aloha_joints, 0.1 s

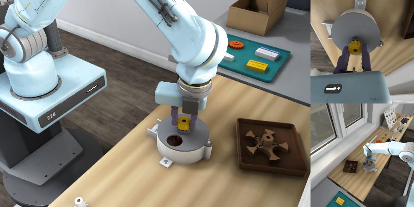R joints -11 40 -16 81 -8 71 42, 646 16 78, 0 0 -100, 93 37 0, 30. Torso joints 362. Camera 857 -409 518, -45 62 -64, 81 59 0
[-0.191, 0.702, -0.275, 1.418, -0.135, 1.231, 0.728, 0.42, 0.362]

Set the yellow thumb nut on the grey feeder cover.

[-0.260, 0.723, -0.415, 1.416, -0.038, 1.253, 1.139, 0.30, 0.362]
